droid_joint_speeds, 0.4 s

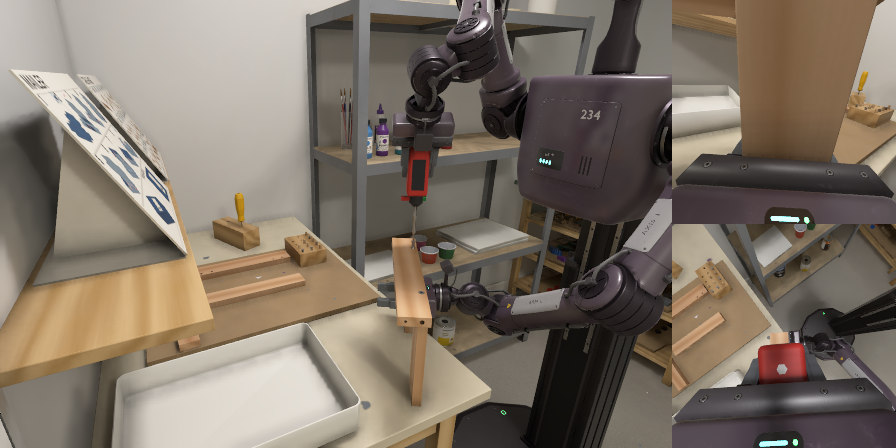R joints 153 -1 -138 101 -73 65 -84, 403 -126 394, -21 -35 -91, -87 49 1, 42. L joints 37 2 -119 69 71 -26 -135, 449 -167 85, 87 -50 -1, -50 -87 0, 59. Torso joints 786. Base. Camera 861 525 574, -36 -86 -36, -92 39 -1

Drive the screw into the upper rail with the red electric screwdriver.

[-0.01, 0.01, 0.00, 0.01, 0.01, -0.01, 0.02, 0.71, 0.00, 0.00, 0.00, 0.00, 0.00, 0.00, 0.00, 0.55, 0.000, 0.000, 0.000, 0.000]
